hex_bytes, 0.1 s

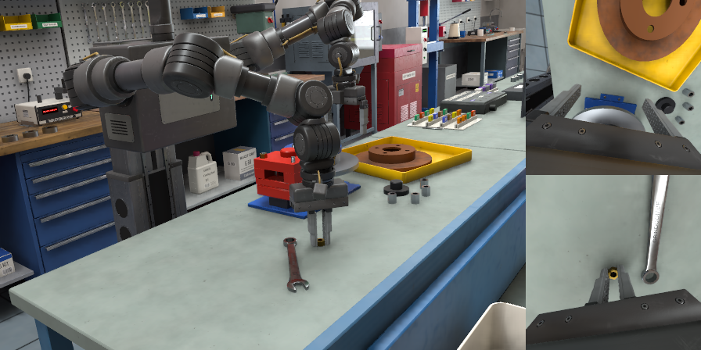R 88 445 1002, -1 100 0, -98 -1 -18, 16. L 216 317 1482, 0 100 0, 72 0 -69, 110. Base. Camera 459, -2 29 96, 100 7 0

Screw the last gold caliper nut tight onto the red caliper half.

7F580679A7FD7FF7C7EC080080080080080080000F800800800
